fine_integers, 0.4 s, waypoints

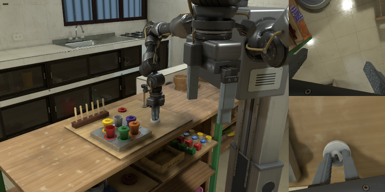R 196 -431 61, 0 0 -100, -79 -61 0, 21. L 381 423 490, 0 0 -100, 0 100 0, 110. Base. Camera 618 836 677, -26 -90 -35, -96 27 0
19607,-43093,6085,-28136,13923,6,2119,38113,42266,49031,-1,-31409,-7,11000,0,0,0

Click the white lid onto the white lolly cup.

25981,-45454,9725,-30627,7211,-36,1132,38077,42304,49025,-2,-31410,0,11000,23,-1,-1
